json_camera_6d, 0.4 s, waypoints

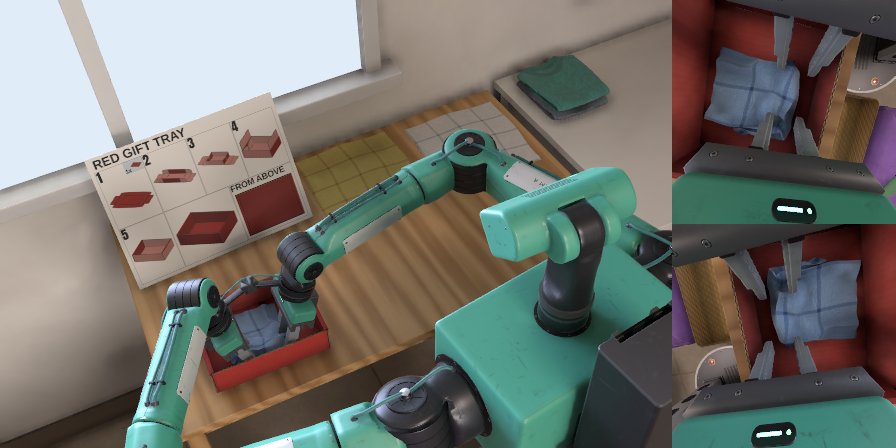R -97 218 1521, -17 76 63, -39 -64 66, 31. L -175 245 1506, 35 55 76, 41 64 -65, 31. Base. Camera 2040, -9 -68 -72
{"right": {"position": [-0.097, 0.218, 1.521], "rotation": [-0.904, 0.131, -0.408, -0.392, -0.637, 0.664], "gripper": 0.031}, "left": {"position": [-0.175, 0.245, 1.506], "rotation": [0.843, -0.539, -0.003, 0.408, 0.641, -0.650], "gripper": 0.031}, "base": [0.000, 0.000, 0.000]}

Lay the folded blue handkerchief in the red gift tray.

{"right": {"position": [-0.104, 0.161, 1.477], "rotation": [-0.903, 0.130, -0.408, -0.392, -0.637, 0.664], "gripper": 0.031}, "left": {"position": [-0.190, 0.192, 1.460], "rotation": [0.842, -0.540, -0.003, 0.408, 0.640, -0.651], "gripper": 0.031}, "base": [0.000, 0.000, 0.000]}
